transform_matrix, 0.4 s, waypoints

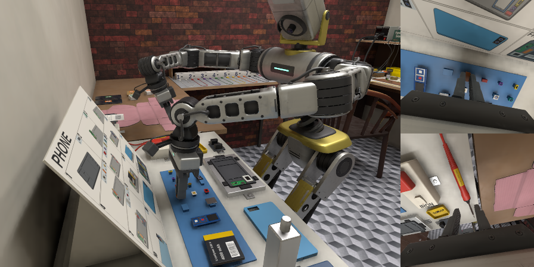R 465 -157 87, -34 4 -94, -11 -99 0, 33. L 566 205 24, 9 -1 -100, -11 -99 0, 10. Base. Camera 743 719 409, -38 -84 -39, -91 41 0
right matrix: 0.934 -0.109 -0.340 0.465 -0.102 -0.994 0.037 -0.157 -0.342 0.000 -0.940 0.087; gripper: 0.033
left matrix: 0.990 -0.106 0.090 0.566 -0.105 -0.994 -0.013 0.205 0.091 0.003 -0.996 0.024; gripper: 0.010
base: 0.000 0.000 0.000

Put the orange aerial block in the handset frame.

left matrix: 0.990 -0.106 0.090 0.564 -0.105 -0.994 -0.013 0.204 0.090 0.003 -0.996 0.034; gripper: 0.008
